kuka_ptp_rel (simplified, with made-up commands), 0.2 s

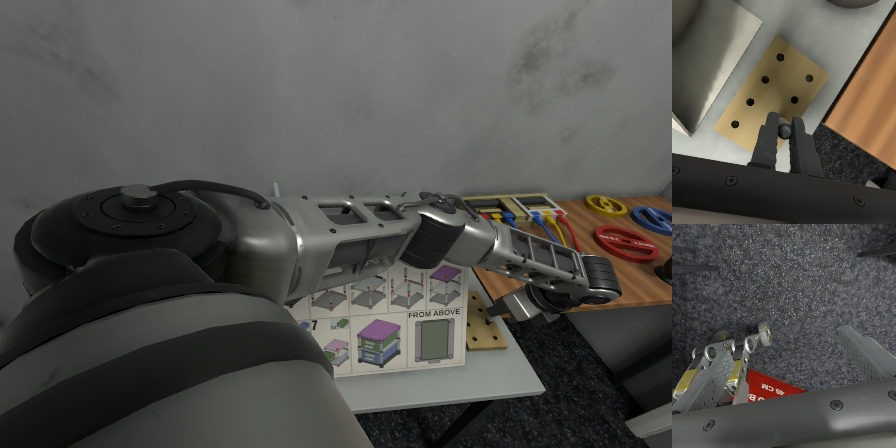R joints -5 110 9 106 110 -88 18, 359 -428 353, 0 0 -100, 0 -100 0, 110. L joints 70 5 -95 43 62 -83 -55, 564 148 72, 6 37 -93, 99 -16 0, 13. Torso joints 470. Base. Head 56 40. Camera 88 70 593, 43 63 -64, 83 -56 0

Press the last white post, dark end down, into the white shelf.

R: PTP_REL {A1 -0.06, A2 0.01, A3 0.02, A4 -0.04, A5 0.01, A6 0.02, A7 -0.03}
L: PTP_REL {A1 1.03, A2 1.64, A3 0.76, A4 1.24, A5 0.66, A6 -1.38, A7 -0.90}
L: GRIP(0.0)
